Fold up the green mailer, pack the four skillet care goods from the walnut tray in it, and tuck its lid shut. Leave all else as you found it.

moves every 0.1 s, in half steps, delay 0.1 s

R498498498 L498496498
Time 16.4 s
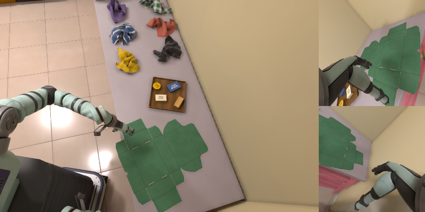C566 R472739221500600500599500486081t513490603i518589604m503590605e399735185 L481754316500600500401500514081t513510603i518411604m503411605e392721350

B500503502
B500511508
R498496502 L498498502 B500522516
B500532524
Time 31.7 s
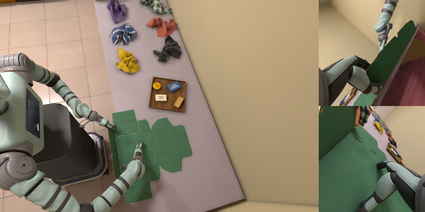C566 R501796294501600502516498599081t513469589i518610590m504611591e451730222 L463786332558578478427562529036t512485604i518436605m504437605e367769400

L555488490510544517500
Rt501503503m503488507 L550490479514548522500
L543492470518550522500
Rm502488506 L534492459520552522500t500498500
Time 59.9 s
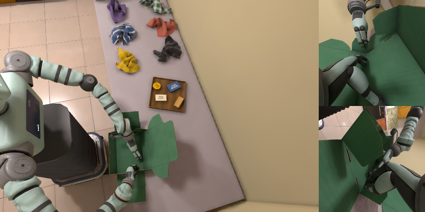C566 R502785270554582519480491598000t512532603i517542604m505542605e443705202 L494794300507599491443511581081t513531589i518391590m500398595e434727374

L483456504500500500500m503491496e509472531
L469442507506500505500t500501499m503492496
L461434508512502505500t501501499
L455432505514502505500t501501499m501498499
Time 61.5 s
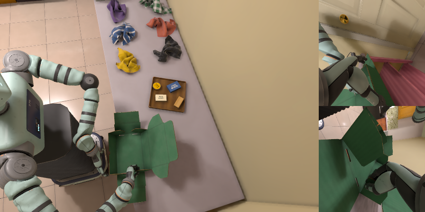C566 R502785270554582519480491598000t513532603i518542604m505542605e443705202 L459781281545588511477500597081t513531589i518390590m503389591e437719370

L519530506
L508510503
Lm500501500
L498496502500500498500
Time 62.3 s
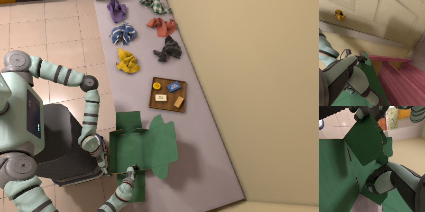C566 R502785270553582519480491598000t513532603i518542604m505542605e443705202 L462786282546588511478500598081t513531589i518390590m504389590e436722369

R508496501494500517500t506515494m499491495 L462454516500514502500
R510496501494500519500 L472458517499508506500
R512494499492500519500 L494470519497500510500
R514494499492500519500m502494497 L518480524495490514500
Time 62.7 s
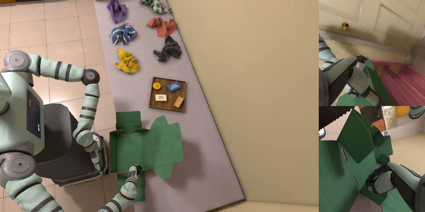C566 R504784270542589515481492598000t514532604i518542604m501541605e448700206 L456777285544589506486501599081t513531589i518390590m504389591e438717375

R514496503494500519500 L543488531492480519500
R514496503494500517500 L562492539489470527500e503480528
R515496506494500517500t503515494m502493496 L572492544487466531500e503478526
R515498508494500517500 L576492544487466529500
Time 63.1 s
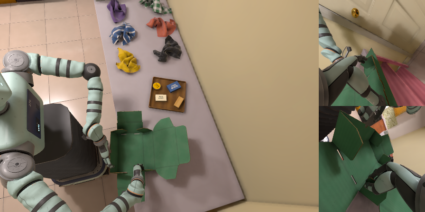C566 R507783271530595512482494598000t516532603i518542604m502541605e453697211 L466775292527596506468503595081t513531589i518390590m504389591e439713381

R515500510492500515500 L574494544489468527500
R513498509495500514500t502514495 L568500539490470523500
R513498509495500514500 L567514533495476514500
R515498510495500514500 L564528525502484502500
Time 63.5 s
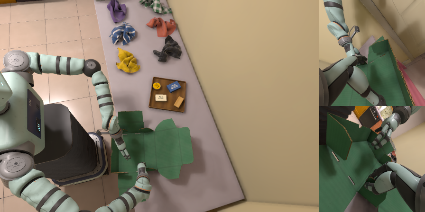C566 R511782273519598508482496598000t516532603i518543604m502541605e458696218 L482776301507600502446502584081t513531589i518390590m504389591e439710385

R509498507 L557542516507490493500
R502498502498500504500 L548550507509496487500
Rt500514495i498490496 L532552499507500487500
L516552498
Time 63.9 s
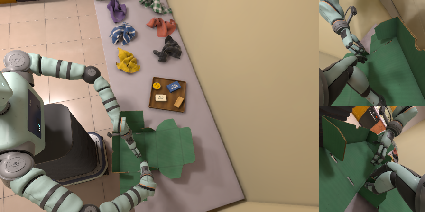C566 R512782273513599505482497598000t516532604i518543604m502541605e461696222 L495786304511599507441501581081t513531589i518390590m504389591e439715378

L504534498
hold
hold
L498498500500500498500
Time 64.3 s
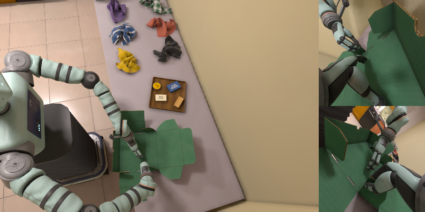C566 R512782273513599505482497598000t515532604i516543605m502541605e461696222 L496792303513599507441502581081t513531589i518390590m504389591e437720374

hold
Rt500511495i501492496
R500496500500504502500t500505499i501497499m501497499 L504498498500504500500
R504492496500510504500t500499500i499500500m500501500 L517502496502510500500
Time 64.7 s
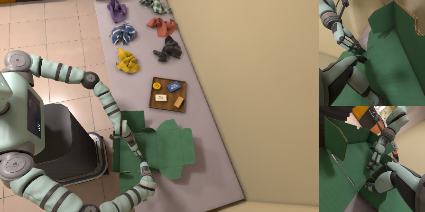C566 R512782273513599505483497598000t515532604i516543605m502541605e461696222 L497792303514599508442502581081t513531589i518390590m504389591e437720374

R507488495499512506500t500499500i499501500m500501500 L517504494502510500500
R507486495497512506500t500499500i499502500m500501499 L509508495500508500500
R506486497497512506500t500498500i500503500m500502499 L502512500
R506486499499512506500t500496500i500505500m500505499 L498512504
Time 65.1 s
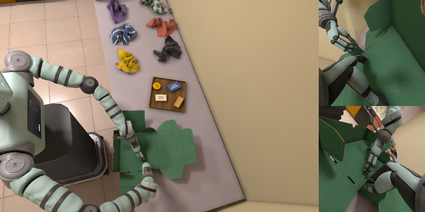C566 R514780272508600503492498600002t514530604i515545605m502544605e461695223 L500794302513599507447501585081t513531589i518390590m504389591e436722368

R506486499499510506500t499489500i500511500m500514499 L496514504
R506488497497510506500t499491500i501510500m500513500 L496514502
R501492506t499495500i502508500 L491512509500498500500t501500500i500501500
R498496520500498502500t499500501m501503501 L486510521500494500500
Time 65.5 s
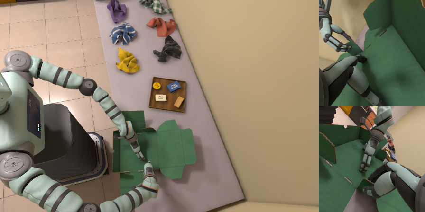C566 R516778271504600502500498600022t513521604i516555605m502556604e462694224 L500797302514599507447501585081t511531589i517389589m503389590e435725366

R495498532500490500500t499501500 L483510532500490500500e508488539
R492498541500488500500 L478510538500488500500t504500500m500502502
R489496545500488500500 L474510541500488500500i500503502
R489496543500488500500 L474510541500488500500t505500500m500503503
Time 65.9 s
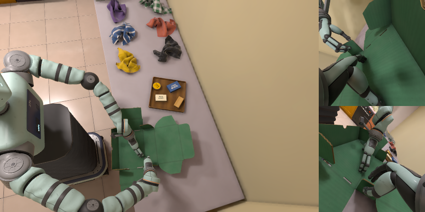C566 R515778278504600502493498600024t513521604i517558605m503558605e463694227 L497797308514599509441501581081t510531588i518388588m504387589e436722374

R490496541500488500500 L476510542500488500500
R490496541500490500500 L476510540500488502500t505500501
R490498537500490500500 L476510536500488502500t505500501i500503502m500504503
R493498531500492500500 L481510532500490500500i500503503
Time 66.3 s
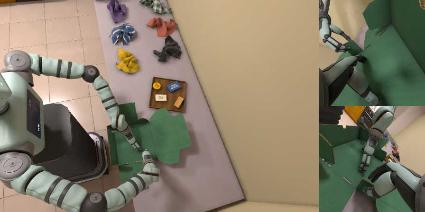C566 R513778287503600502484498599024t512521604i517558605m503558605e466694232 L492797315513599510435501576081t512531588i518389589m504387590e436722384

R494496519500496500500 L486510523m500505504
hold
R498498502 Li501503502
Lm499506503
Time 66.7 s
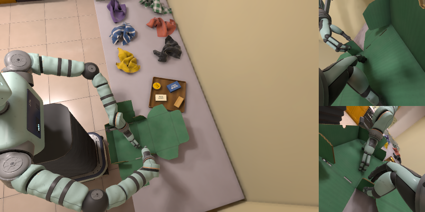C566 R512778291503600502482498598024t512521604i517558605m503558605e467695234 L490796318513599510432501574081t513532588i518389589m504388590e435723389

Li501503502
Lt503499501i501503502
Rt500504500i500497500m500495500 Lm500507504
R500496502498498502500 L498512504
R502496502497500506500t500504501i500497501m500495500 L498514504t503499502
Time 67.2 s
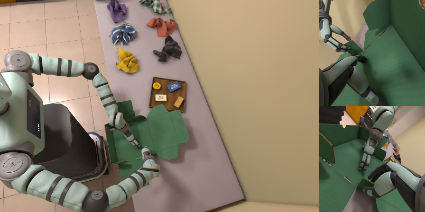C566 R512778291503600502482498598020t513523604i517556605m503555605e467695235 L490797318513599510433501574081t513532588i518390589m504388590e435723389

R504498502499500506500t500503501i500497501m500495500 L498516504
R502498500499500506500t500504500i500496500m500495500 L500516502m500507504
R502498500497500506500t500506500i500494500m500494500 L500518502
R504498500497500506500t500506500i500494500m500494500 Lm500507504
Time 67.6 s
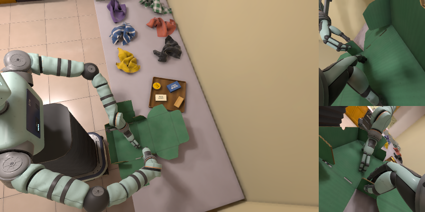C566 R512778291499600501481499598011t513527605i517552606m503549606e467696237 L490797318513599510433502574081t513532588i518390590m503389590e435723388

Rt500506500i500494500m500494500 L500518502i501503502
R504500500500500504500t500506500i500493500m500495500 Lt503498502
Rt500505498i500495499m500498499
R498500498500500496500t502518492i500490495m501494496 Li501502502
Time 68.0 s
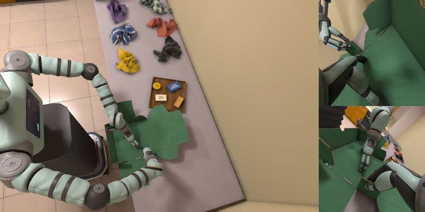C566 R513778291495600500481499598001t513532606i517545606m503545607e468697239 L490797318513599510433502574081t513532588i518391590m503389590e435723388

R486500495506500481500t504529485i499483490m501489493 Lt503498503m500507505
R479500494509500469500t505533480i498481487m501487492
R475500493510500467500t505532482i498481489
R475500493512500467500m501486492
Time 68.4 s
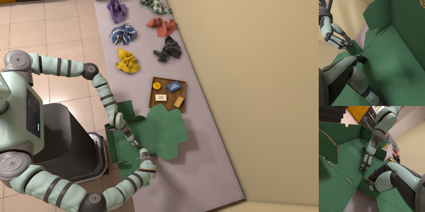C566 R510778290512599505481498598000t512534604i518543604m503545605e465694232 L490797318513599510433502574081t513532588i518390590m503389591e435723388

R475502491512500465500 Lt503497503
R475504491512500465500
R475506493512498465500
R475510493512498467500 Li501501501
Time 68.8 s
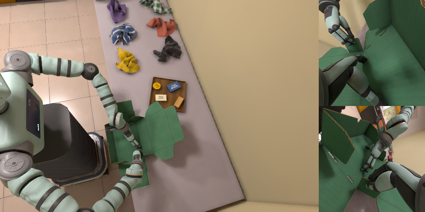C566 R506779289538592513480495598000t512534604i518543605m506545605e459695219 L490797318513599509433502574081t513532588i518391590m504389591e435723388

R473512491509498475500
R473514489508498483500
R475518491505498490500 Lt502497504
R475520491t506532481m499486492 Lm499508505
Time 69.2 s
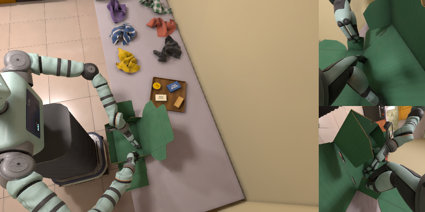C566 R501782287553583519477492597000t512535604i518543605m506545605e452702210 L490797318513599509433502574081t513532588i518390590m504389591e435723388

R477522494502498500500
R481520494 Lt503496504
R488512497502500502500
Rt509532481
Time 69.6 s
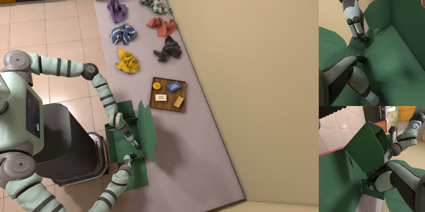C566 R497786286554582520476491597000t510534604i518543605m503544605e448707207 L490796318513599509433502574081t513532588i518390590m504389591e435723388

Lm498508505
hold
R496504498
R496506498
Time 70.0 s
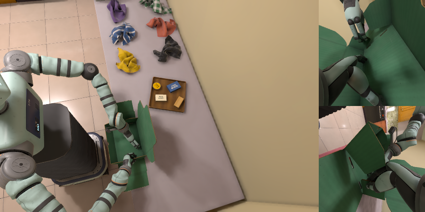C566 R497786286554582521477491597000t510534604i518543605m503544605e448707207 L490796318513599509433502574081t513532588i518390590m504389591e435723388

R494508499t510532481
R494508499
R494508499 L500514504496498498500i500501500
R496506498 L496500504487500489500t503495504m498509505
